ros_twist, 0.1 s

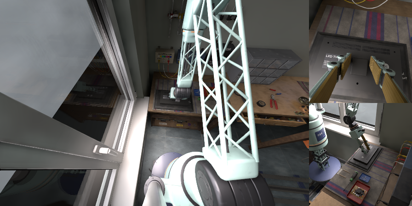R 656 81 90, 53 0 -85, 0 -100 0, 59. Camera 49 217 882, 54 5 -84, 9 -100 0

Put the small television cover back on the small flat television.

twist: {linear: {x: 0.000, y: 0.000, z: 0.000}, angular: {x: 0.00, y: 0.00, z: 0.00}}
gripper: {position: 0.066}
